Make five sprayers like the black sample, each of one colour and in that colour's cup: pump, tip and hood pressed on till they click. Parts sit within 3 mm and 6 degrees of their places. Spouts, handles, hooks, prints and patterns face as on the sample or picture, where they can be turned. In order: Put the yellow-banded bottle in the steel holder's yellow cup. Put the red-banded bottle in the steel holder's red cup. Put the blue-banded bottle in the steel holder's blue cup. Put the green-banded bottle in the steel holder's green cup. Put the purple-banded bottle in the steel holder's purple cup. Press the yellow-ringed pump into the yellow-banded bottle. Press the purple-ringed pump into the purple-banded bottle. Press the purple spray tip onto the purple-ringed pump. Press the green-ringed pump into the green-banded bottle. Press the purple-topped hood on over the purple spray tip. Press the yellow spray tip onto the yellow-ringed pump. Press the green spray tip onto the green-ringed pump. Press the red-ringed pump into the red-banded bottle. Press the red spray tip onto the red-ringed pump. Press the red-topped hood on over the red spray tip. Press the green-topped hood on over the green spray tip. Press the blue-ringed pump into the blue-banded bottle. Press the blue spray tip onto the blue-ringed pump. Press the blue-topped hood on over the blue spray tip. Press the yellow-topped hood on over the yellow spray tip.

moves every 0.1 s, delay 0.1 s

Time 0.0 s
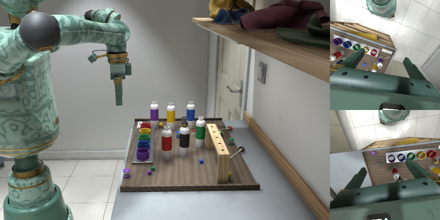C519 R462576501500600500487500599110e426513439 L442565589501600500487500599110e408514652

hold
B501500499
B504501495
R500500500 L500500500 B507502491
B511504486
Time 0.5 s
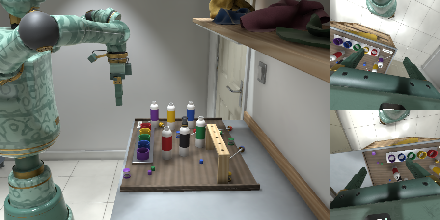C519 R463576500500600500488500599110e426513439 L443565588501600500488500599110e409514652

B514505482
B517505478
B520505475
B523506472
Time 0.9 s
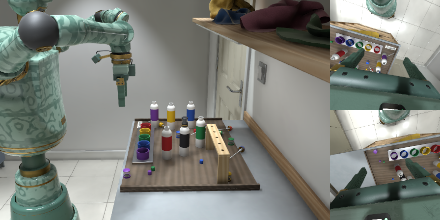C519 R467576497500600500494500600110e426513437 L453565586501600500494500600110e420514651

B524507470
B525507468
B526508467
B527508467
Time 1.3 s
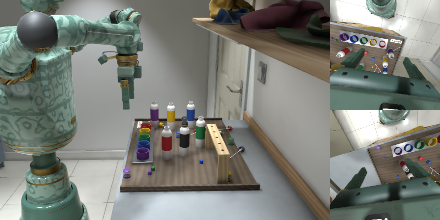C519 R472576490500600500504500600110e426513435 L467565580501600500503500600110e440514649

B527507466
B526507467
B524507469
B523507472
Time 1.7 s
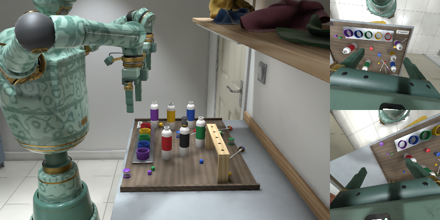C519 R478576482500600500514500599110e426513432 L482565572500600500513500599110e462514643

B521506475
B518505477
B515504481
B512503485
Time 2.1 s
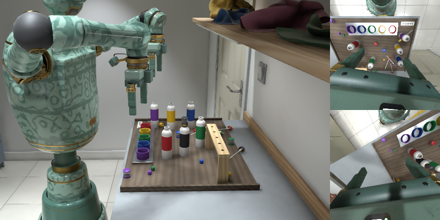C519 R481576476500600500522500598110e425513430 L492565566500600500521500598110e479514638

B508503489
B504502494
hold
hold
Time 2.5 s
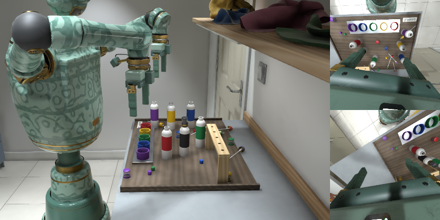C519 R482576474500600500524500597110e425513430 L495565563500600500524500597110e486514635

hold
hold
hold
hold
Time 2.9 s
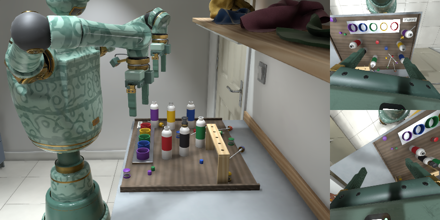C519 R482576474500600500524500597110e425513430 L495565563501600500524500597110e486514635

hold
L499500500
L500502500
R500499500e499503500 L500506500e498499500
Re499506500 L500509500e497500500
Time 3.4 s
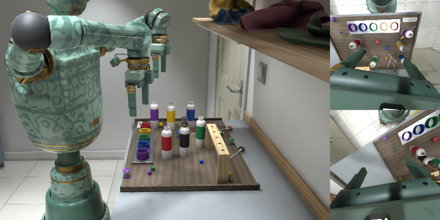C519 R482576474500600500524500597110e425513430 L495566563500600500524500597110e486514635

R499498500e499507500 L500511500e498504500
Re499508500 L500513500e500508500
Re499510500 L499516500e501511500
Re499511501 L500518500e501513500
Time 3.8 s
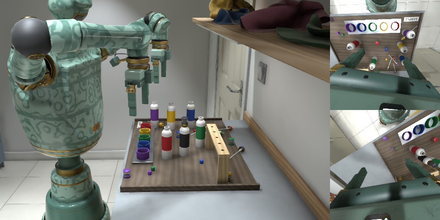C519 R482576474500600500524500597110e425516430 L495572563500600500524500597110e485516635

Re499511501 L500519500e501514500
Re499512501 L499520500e502515500
R499499500e500512501 L499519500e502515500
Re500512501 L500519501e502516500
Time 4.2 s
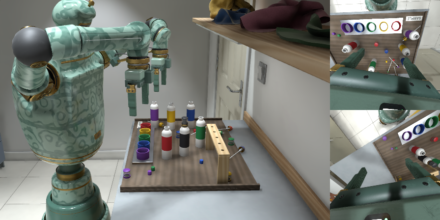C519 R482576474500600500524500597110e424521430 L495581563500600500524500597110e486523635

R499500501e500511501 L500518501e502515500
Re501511501 L499517500e502514500
R500500500e501509501 L499514500e502512500
Re501508501 L499512500e501509500
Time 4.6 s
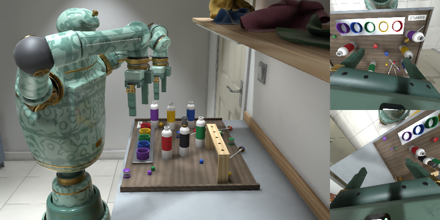C519 R482576474500600500524500597110e424526430 L495589563500600500524500597110e487529635

R499500500e501506501 L499509500e500506500
R499501500e500505501 L499506500e500504500
Le499501500
hold
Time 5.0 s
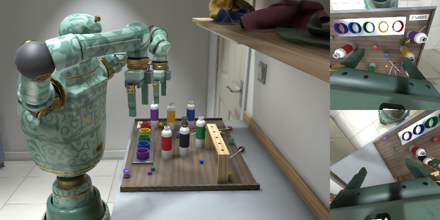C519 R482576474500600500524500597110e424529430 L495593563501600500524500597110e487532635

hold
hold
hold
R505509511501496497460 L503505511500494500460
R510518524501491493460 L508510523500487500460
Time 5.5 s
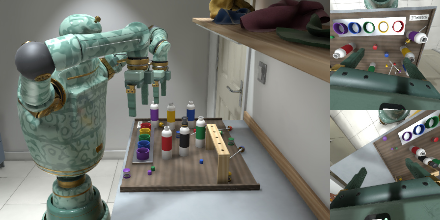C519 R482576474500600500524500597110e424530430 L495593563501600500524500597110e487532635

R516528537501486489460 L515515538500482500460
R521535546502483486478 L519518547500479500473
R523538550502481484500 L520519546500477500500
R522538550501481484500 L518517539501478500500
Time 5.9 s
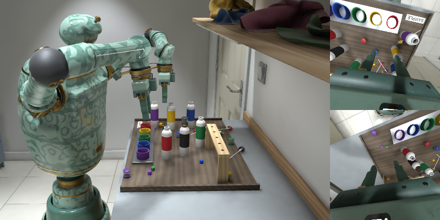C519 R489588489515599503505496600048e433534432 L501599578500600499498501600048e483538648

R520535547500483484500 L513512526501484500500
R518531541500485486500 L507508514501490499500
R512521529500489490500 L502504506
R506511516500494494500
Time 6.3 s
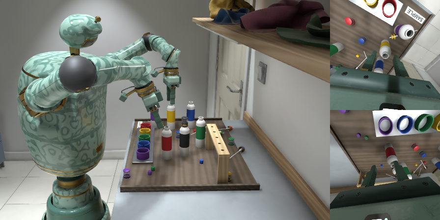C519 R498604510534593509478498598048e447540440 L507605590500600500473500596048e479543657

R502504506 L499499500500500500500
R500501501500499499500
R500500500
L500500500
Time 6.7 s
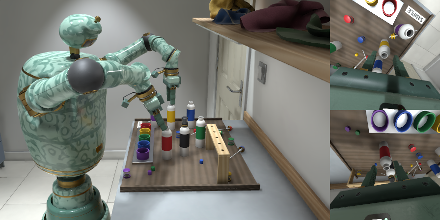C519 R499607514539592511472500596048e450541442 L507605591501600500472500596048e479543657

R500501500 L500501500
R503507501 L500507499
R506513502 L500515499
R508518503501501499500 L500520499
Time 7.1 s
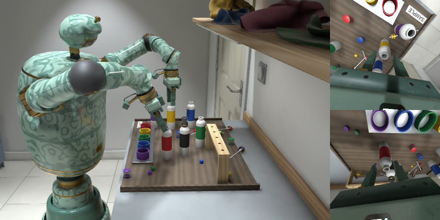C519 R500609514539592511472500596048e451542443 L507607590501600500472500596048e479543657

R508519503 L500520500
R508517503 L499518500
R507515503 L499516500
R504512502 L499513500
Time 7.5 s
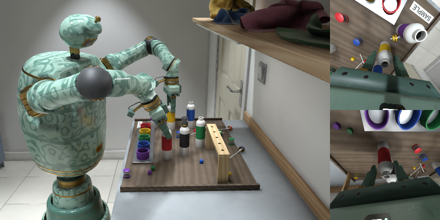C519 R504617516540591511473500596048e455547444 L508616590500600500472500596048e482547657

R503508501 L499509500
R501504500 L499505499
R500501500
hold
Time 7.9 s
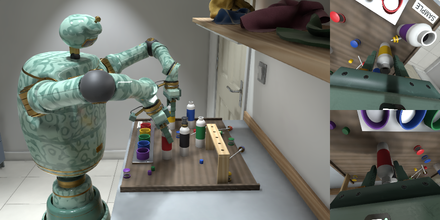C519 R505620516540591511473500596048e457549445 L508620590501600500472500596048e483550656

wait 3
R499499500 L499499501
hold
L499499500
hold
hold
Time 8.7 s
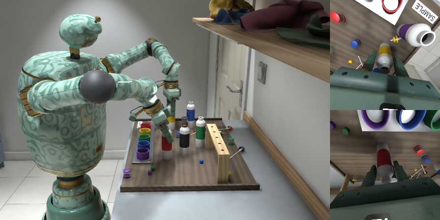C519 R505620516540591511473500596048e457549445 L507619590501600500472500596048e482550656

L500499500500500500485
hold
hold
hold
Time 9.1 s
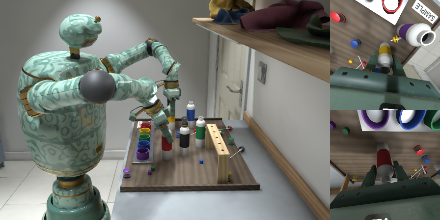C519 R505620516540591511473500596048e457549445 L508619590501600500472500596037e482550656

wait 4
L499498500
L499494500
L499488499
R499499500 L496483496500502500500
L491479490500507500500
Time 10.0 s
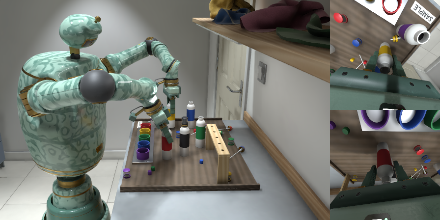C519 R505620516540591511473500596048e457549445 L507616590501600500472500596037e482548656

L480477478500515500500
L469477467500522500500
L463482462500526500500
L460487462500526501500
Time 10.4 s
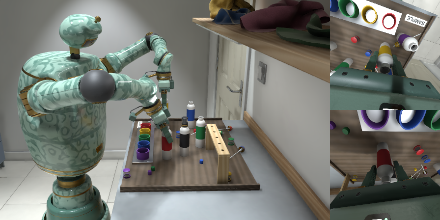C519 R505620516540591511473500596048e456549445 L497606579501600500498500600037e483542651

L460492464500524501500
L464496467499520501500
L473499475499514501500
L483500485499508500500
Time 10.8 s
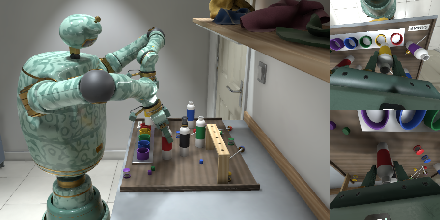C519 R505620516540591511473500596048e457549445 L482604565501600500528499596037e488535636

L492500493499504500500
L497500498
hold
hold
L500504501
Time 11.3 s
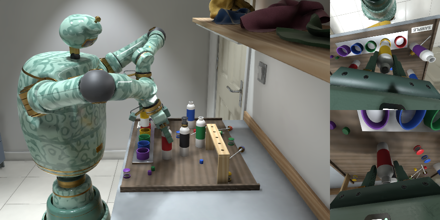C519 R505620516540591511473500596048e456549445 L478604561501600500536500593037e490534631

L500509502
L499513501
L499515500
L499515500
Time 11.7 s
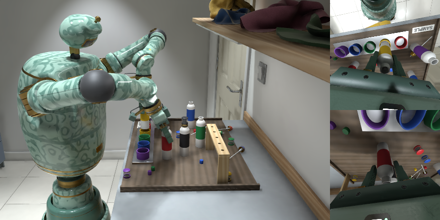C519 R505620516540591511473500596048e456549445 L478608562501600500536500593037e491536631

L499514500
L499513500
L500510501
L500507501
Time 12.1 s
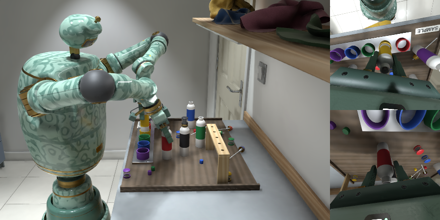C519 R505620516540591511473500596048e456549445 L478614562501600500536500593037e493540629

L499505500
L499503500
hold
hold
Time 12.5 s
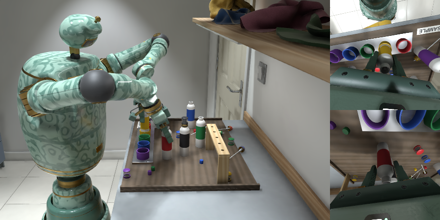C519 R505620516540591511473500596048e456549445 L478617562501600500536500593037e494541629

R500499500500500500485 L500501500500500500511
hold
hold
hold
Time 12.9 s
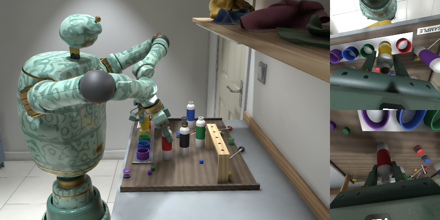C519 R505620516540591511473500596038e456549445 L478617562501600500536500593048e494541629

R499499500500500500495 L499496500
L499491500
L500484500
L500476500
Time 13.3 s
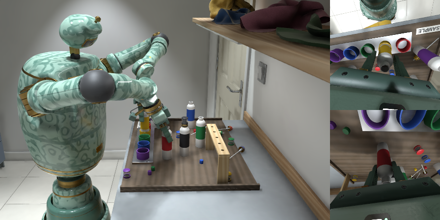C519 R505620516539591511473500596037e456549445 L478614562501600500536500593048e493540629

L500471500
L501468501
R499497500 L508470505501497499500
R496491500 L520478512501493498500
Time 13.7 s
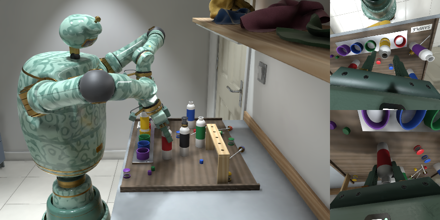C519 R505620516539591512473500596037e456549445 L479602562501600500535500594048e489533632

R495485503 L532486521501489496500
R495481510 L543491528502485493500
R495478525500498500500 L549495532502482492500
R496476544500495500500 L551499534501481492500
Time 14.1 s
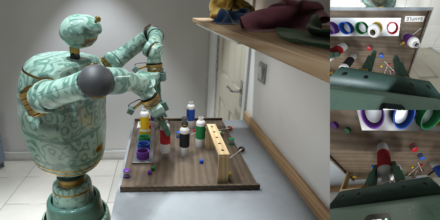C519 R503613519540591512473499596037e456546446 L495596572508600502517496599048e484531641

R497478557499491500500 L551504534500482492500
R495482562500487500500 L551510534499482493500
R493485563501484500500 L547515531499482494500
R491487563501482500500 L542519527499484495500
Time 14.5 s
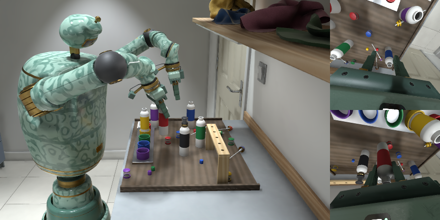C519 R501604544537591517458500591037e463540463 L517598586517599504488497599048e481537650

R485490561500480500500 L532517522499487496500
R477495558500479499500 L520512515499492497500
R469500549501480499500 L510507507500496498500
R463506535501482500500
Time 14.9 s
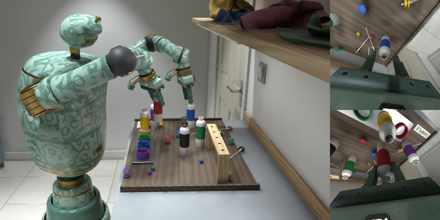C519 R493601571531591527433500574037e467539483 L529604595520598506472500596048e482543653

R466508522501485500500
R475507512501490500500
R485504506500495500500
hold
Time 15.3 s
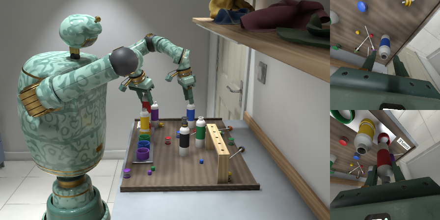C519 R480604580525591533420500560037e468540490 L529605595520598506472500596048e482544653

R498500500
hold
hold
R499504500501500500500 L501507500
R499508501 L502515500499500500500
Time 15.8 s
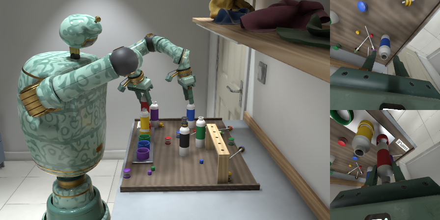C519 R480604580525591533420500560037e468540490 L529605595520598506472500596048e482544653

R500512501 L503519500
R500514501 L503519500
R499514500 L503518500
R499514499 L502515501500500499500
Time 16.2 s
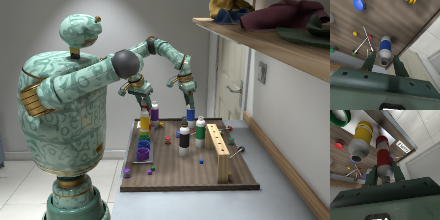C519 R480610580525591534420499560037e470543491 L531613595520598506472500596048e484547653

R499513499 L502512501
R499510500 L501509500
R499507500 L500504500
R500505500
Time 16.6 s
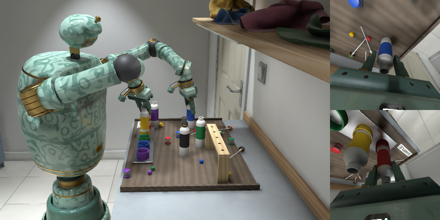C519 R479615580525591534420499560037e471546492 L532618595521598506471501596048e485550653

R500503500
hold
hold
R499500500500500501511 L500500500500500500485
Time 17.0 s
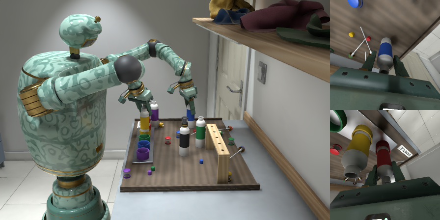C519 R480617580525591534420499560037e471547492 L532619595521598506471501596048e485551653

hold
R500500500
hold
R499497499 L499499500500500500495
R497491497
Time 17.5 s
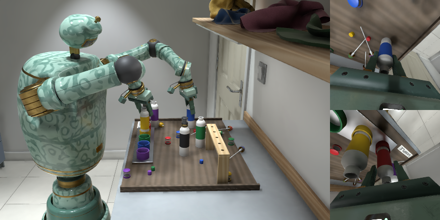C519 R480617580524591534420499560048e471547492 L532619595521598506471501596037e485551653

R495484494
R493478492
R494475491500501500500
R497474492501503501500
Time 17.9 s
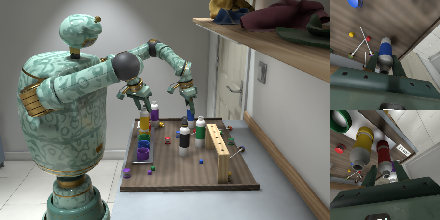C519 R478611578524591534420499560048e470543489 L532619595521598506471501596037e485551653

R504477490502509505500
R514483487504520509500
R521488485505528513500
R524491485505531514500
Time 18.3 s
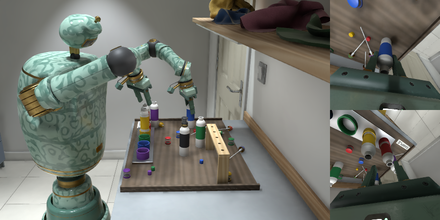C519 R480601573523591533431491572048e468539483 L532619595521598506471501596037e485551653

R525492485505532514500
R525493485504532514500
R526493484504532513500
R525494485503533513500e502508494
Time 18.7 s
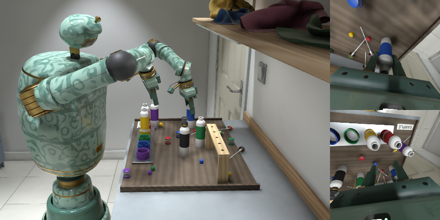C519 R491597566517594530477474594048e468542479 L532619595521598506471501596037e485551653

R525495485503533513500e502506498
R526496485503533512500e501503499
R526498485502533511500
R526499485502533511500
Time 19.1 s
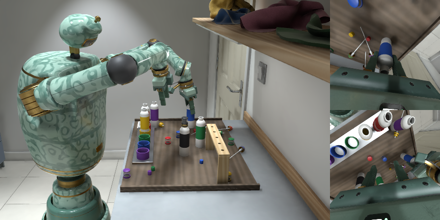C519 R503595559513595527531470590048e469544477 L532619595521598506471501596037e485550653

R526501485502533511500 L499496499
R527503484502533511500 L498491499
R527505484502533510500 L495486497500502500500
R527506484501533509500 L491483491500506500500
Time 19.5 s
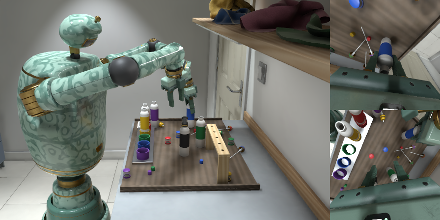C519 R515596552508597524576478561048e470546479 L532617595521598506472501596037e485550653

R528509484501533509500 L484482482500513500500
R528511485501533509500 L476483471500522500500
R528513485501532508500 L472484464500527500500
R526514486501530507500 L469487461500528501500
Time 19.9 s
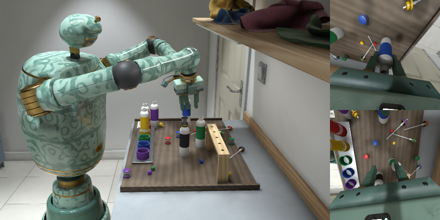C519 R526600546506597523597489521048e472550483 L527611589522598502486501599037e485546652

R521513488500524506500 L468491459499528501500
R514509493500515503500 L468493459499528501500
R507504497500508501500 L467494459500528500500
R502501499 L466495457500527500500
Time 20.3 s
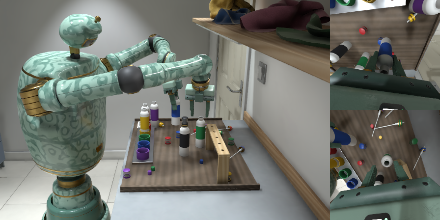C519 R537606540504598521598501478048e473555490 L512605570520598493534500594037e488543644

L466496457499527500500
L467496457499527500500
L467497457499527501500
L467498456500527501500
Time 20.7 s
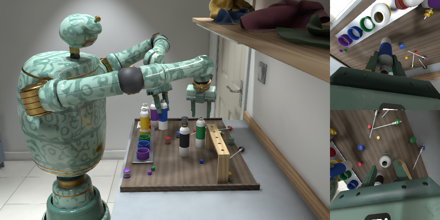C519 R538606540504598521597501476048e473555491 L497604551516598485569499572037e494541630

L468498458499525500500
L470498461499523500500
R499499500 L476498468499519500500
L485499478499513500500
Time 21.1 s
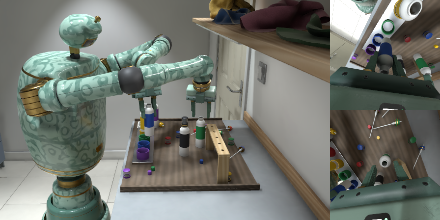C519 R538606540504598521597501476048e473555491 L483603533509598481591499541037e497541613

L492499488499507500500
hold
hold
hold
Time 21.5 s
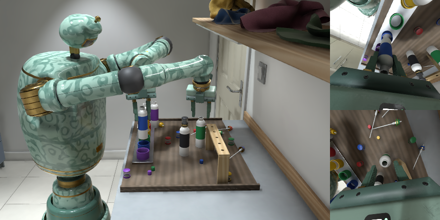C519 R538606540504598521597501476048e473555490 L479603527507598479596499528037e498542606

hold
R500506501 L500504502501500500500
R500512502 L500509503
R501516502499500500500 L500514502
